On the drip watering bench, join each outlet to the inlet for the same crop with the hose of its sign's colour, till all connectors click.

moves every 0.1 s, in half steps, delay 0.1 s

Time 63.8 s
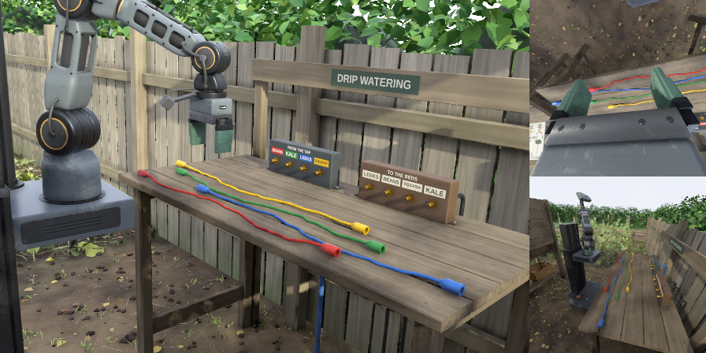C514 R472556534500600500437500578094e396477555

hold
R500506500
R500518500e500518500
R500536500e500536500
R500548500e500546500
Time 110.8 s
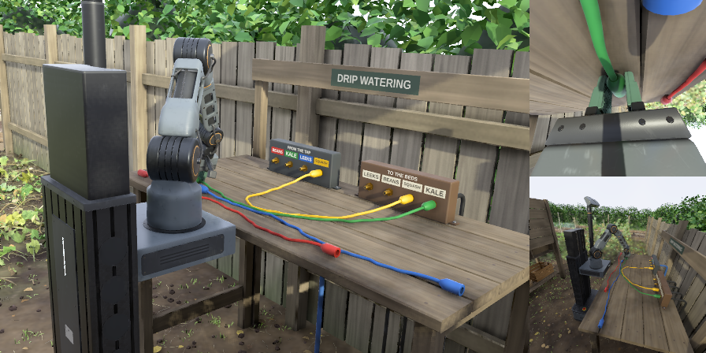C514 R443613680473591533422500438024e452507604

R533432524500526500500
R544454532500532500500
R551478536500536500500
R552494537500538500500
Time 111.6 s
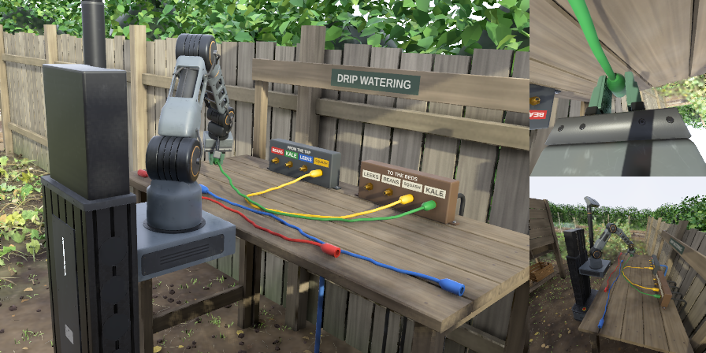C514 R462600693491591541402500480024e455507605

R553496536500538500500
R553494533500540500500
R553494528500540500500
R554496522501540498500
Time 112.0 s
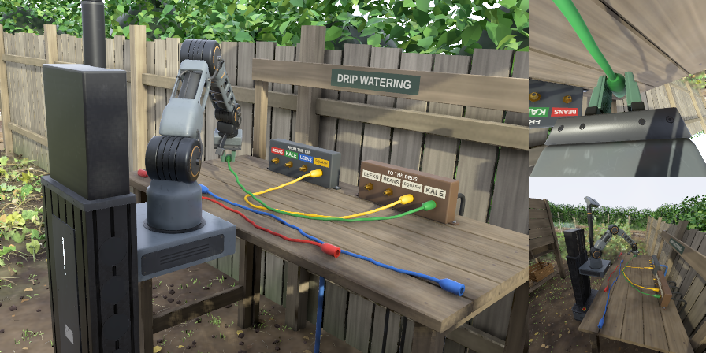C514 R473599700503591542400500508024e458511609

R554496518501538498500
R555498509500538500500
R555498502500538500500
R558500492500540500500
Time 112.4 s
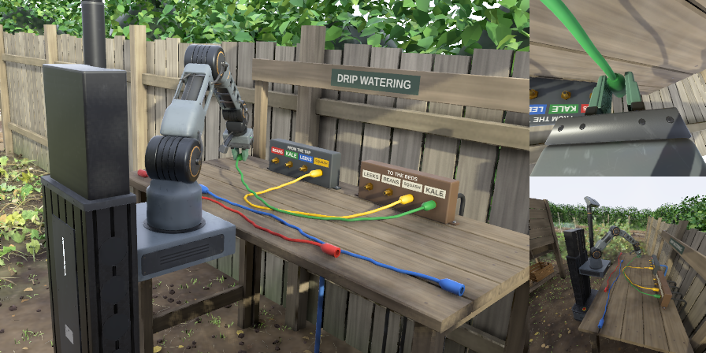C514 R485598703515591539406500535024e460514611

R558500487500540500500
R558500480500538500500
R559504479500538500500
R560518484500536500500
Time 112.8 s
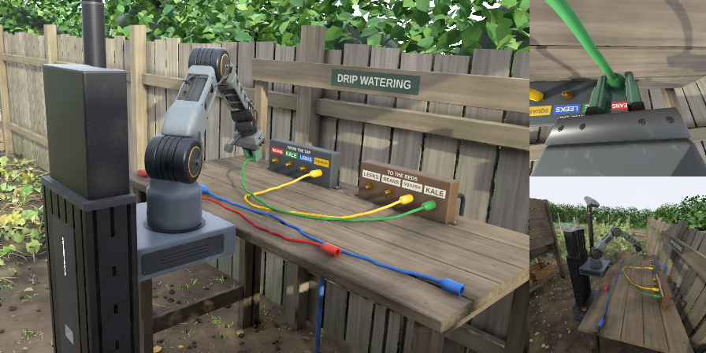C514 R497598700525591534420500560024e464515611

R560534493500532500500
R547544502500520500500
R530542508
R514526508
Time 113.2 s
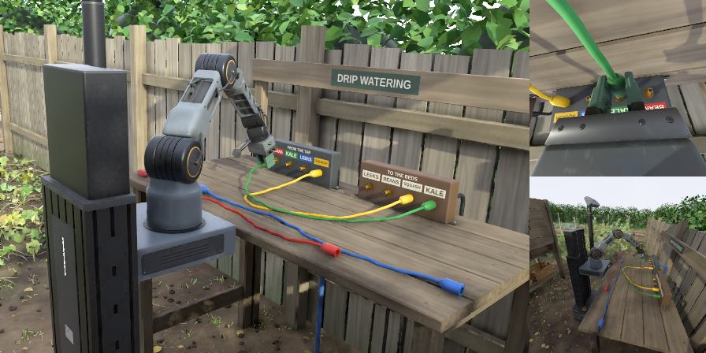C514 R508606699531591528433500574024e468521616

hold
R500500500
hold
R502500501
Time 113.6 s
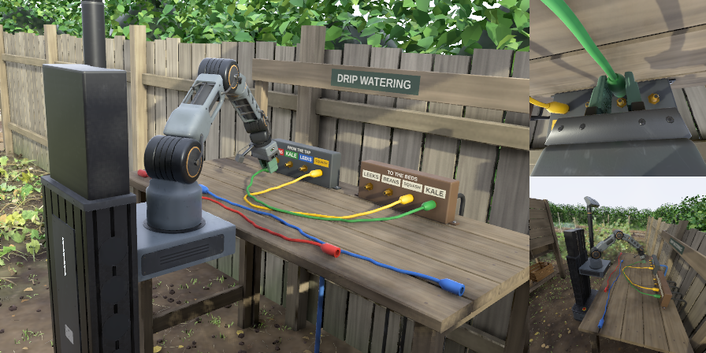C514 R509608700531591529433500574024e469522616

R515494506
R530488513
R536490518500502500500
R535494523
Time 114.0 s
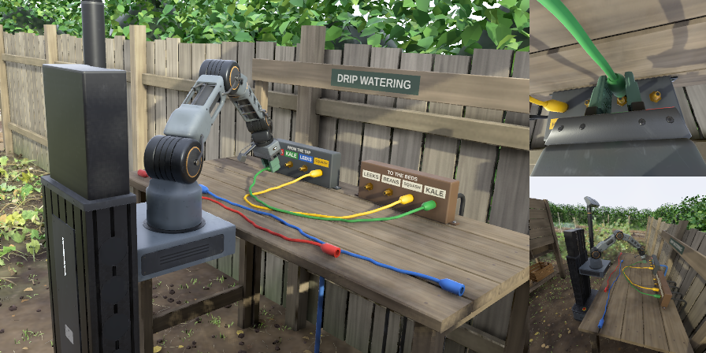C514 R513606702531591529433500574024e471524617

R528498523
R523498520
R519500515
R517500514
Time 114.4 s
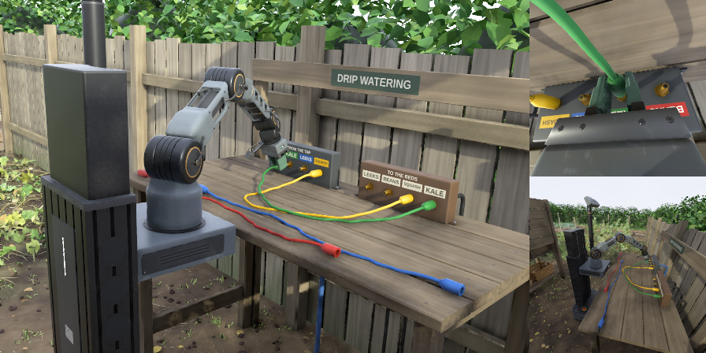C514 R518606706531591529433500574024e473530620

R517500514
R515500513
hold
R506500506501500498500
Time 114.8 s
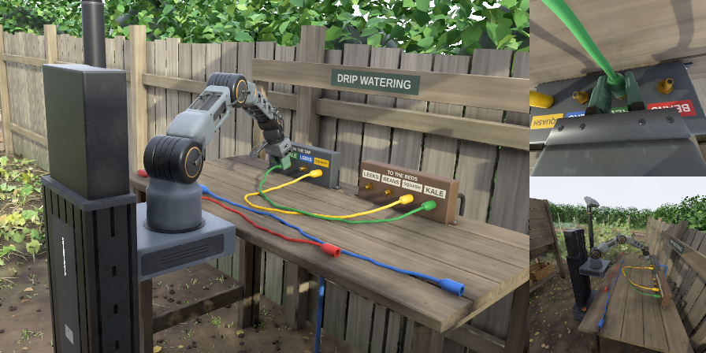C514 R521606708531591528433500574024e475533621

hold
hold
R512500511
R519500518
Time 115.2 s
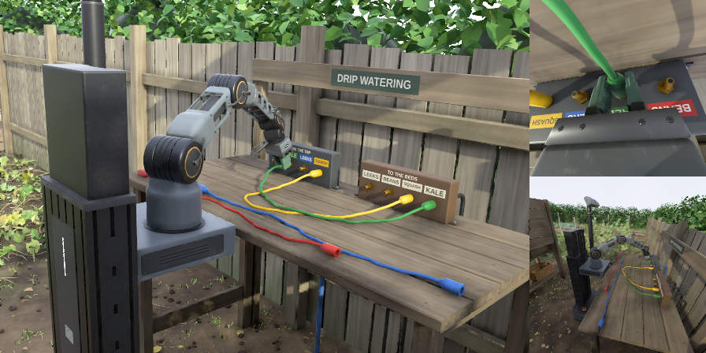C514 R521606709531591528433500574024e475534622

R524502523
R526502527
R524502523
hold
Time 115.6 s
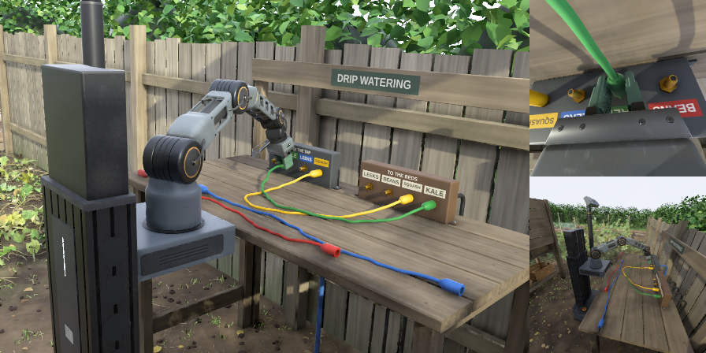C514 R523606710530592526433501575024e476538624

R514500515
R508500507
R502500504
R498500499
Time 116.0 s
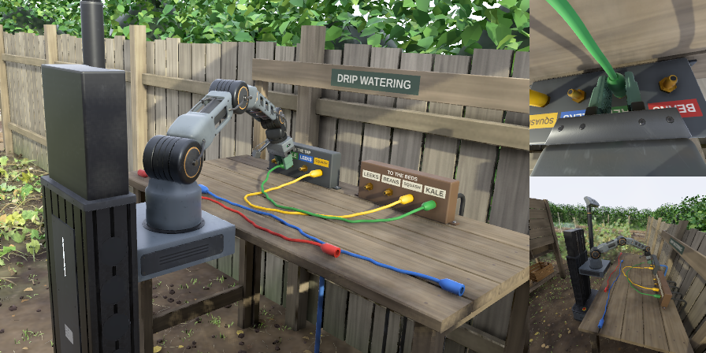C514 R523606710530591527433500574024e476536623

R498500499
hold
hold
R501500498501500498511
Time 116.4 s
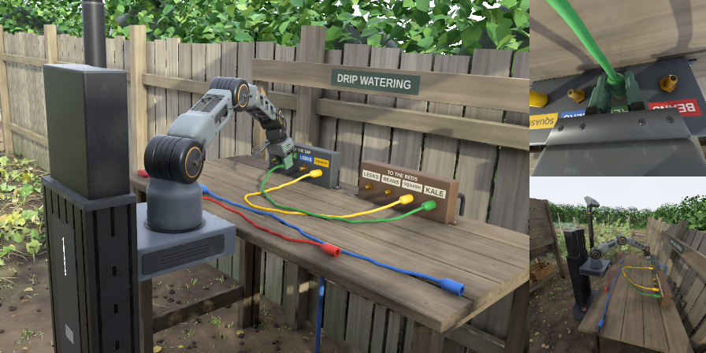C514 R523606710531591528433500574024e476535622

hold
hold
hold
hold
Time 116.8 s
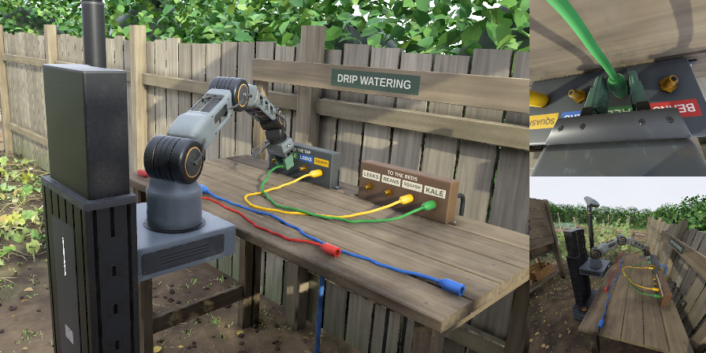C514 R523606710531591528433500574035e475535622

hold
R495488497500500500506
R487468490500498500500
R470452476500492500500
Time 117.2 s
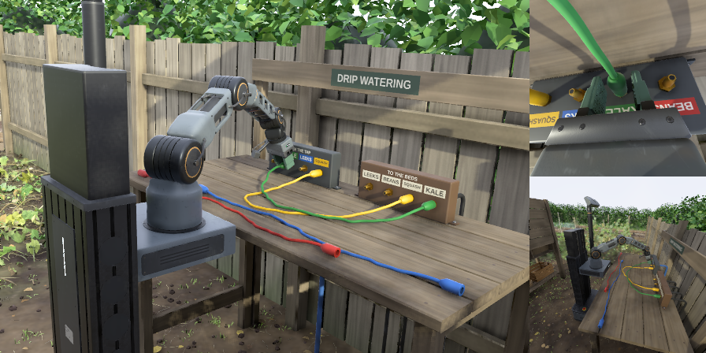C514 R522603709531591529433500574041e475532621

R452446459500480500500
R440458449500470500500
R437480445500466500500
R439500446499462502500
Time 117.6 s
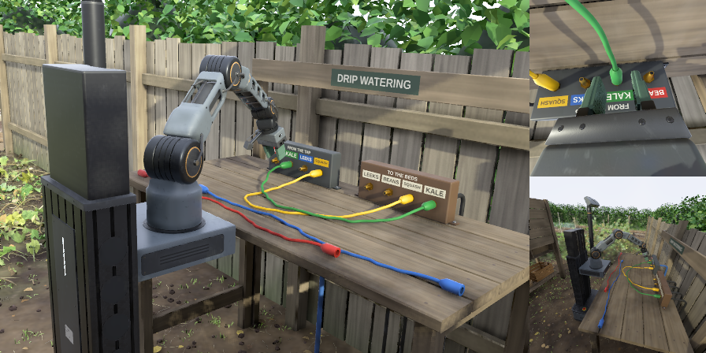C514 R510595699526590534420500560041e469516611

R440506449499462502500
R440504449500462500500
R440504449500462500500
R441504447499460502500
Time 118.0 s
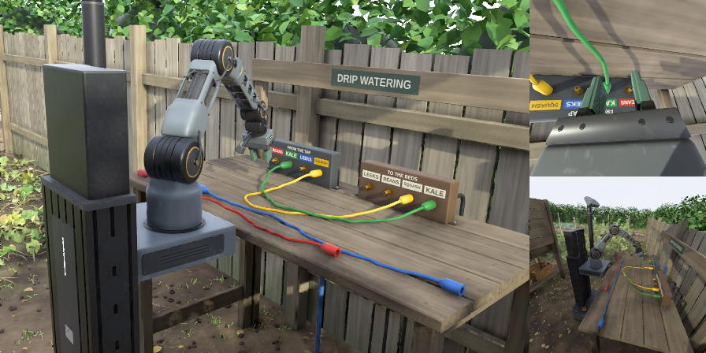C514 R497596689516590540407500536041e464507602

R441504447499460502500
R438504448500462500500
R438504448498462499500
R439504446498462499500
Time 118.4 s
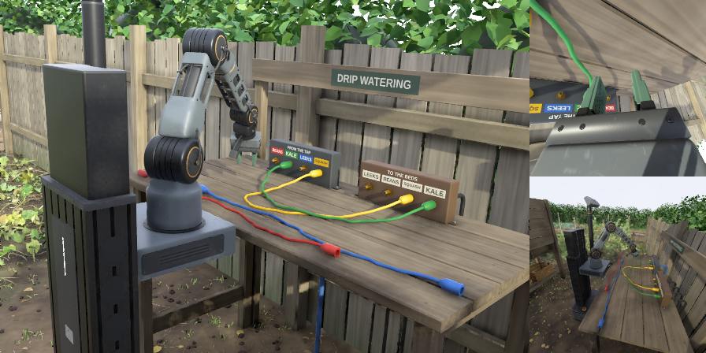C514 R484597677504590542400500508041e460501593

R441504447499460502500
R441504447499460502500
R441506447500460500500
R439510446500460500500
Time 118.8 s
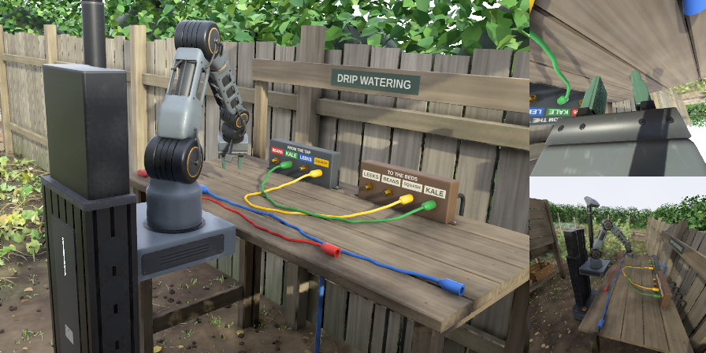C514 R472598666492590542402500480041e456497586

R439512446499462502500
R441516447497462501500
R442520448498460499500
R450520455500464500500
